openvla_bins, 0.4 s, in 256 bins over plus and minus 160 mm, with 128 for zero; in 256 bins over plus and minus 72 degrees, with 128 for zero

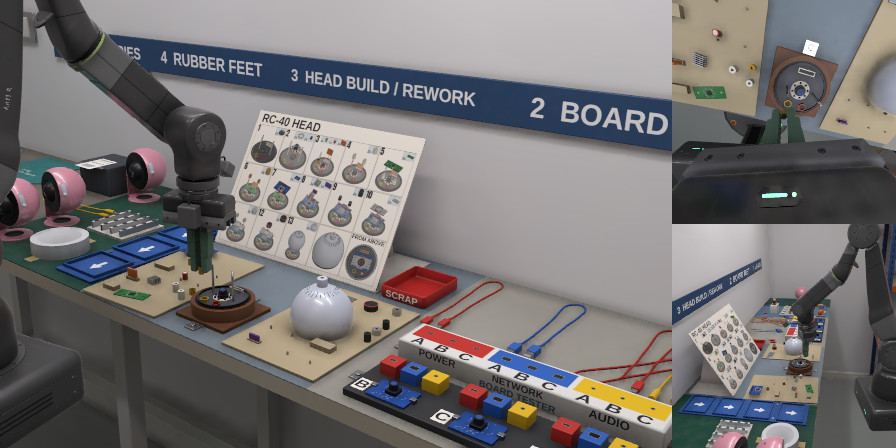R -226 67 1335, -2 94 33, 95 12 -28, 9. Base. Camera 596, 1 -95 -33

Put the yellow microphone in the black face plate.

130 153 133 128 128 129 14 128 128 128
